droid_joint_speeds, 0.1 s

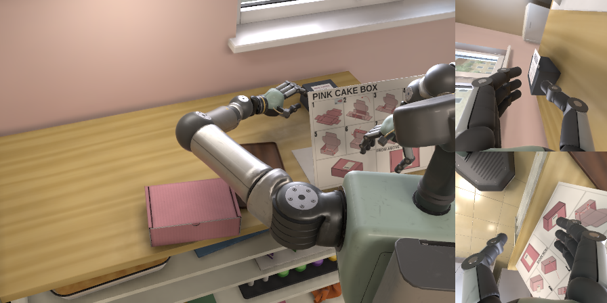R joints 127 25 -99 121 -71 24 140, 430 -29 1038, 12 13 -98, 63 75 18, 83, tips 0 -51 145, 23 50 147, 0 50 147, -23 49 147. L joints 92 47 -123 73 24 29 102, 764 183 976, 55 -82 -18, -19 9 -98, 33, tips 0 26 145, 23 -25 146, 0 -24 146, -23 -24 146. Torso joints 659. Base. Camera -582 360 1920, 75 3 -67, 7 -100 3

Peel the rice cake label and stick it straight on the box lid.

[0.00, 0.00, 0.00, 0.00, 0.00, 0.00, -0.01, 0.34, 0.000, 0.000, 0.000, 0.000, 0.000, 0.000, 0.000, 0.000, 0.000, 0.000, 0.000, 0.000, -0.07, -0.09, 0.04, -0.03, -0.01, -0.07, -0.02, 0.75, 0.000, -0.026, 0.001, 0.000, 0.000, 0.000, 0.000, 0.014, -0.001, 0.000, 0.014, -0.001, 0.000, 0.000, 0.000, 0.00]
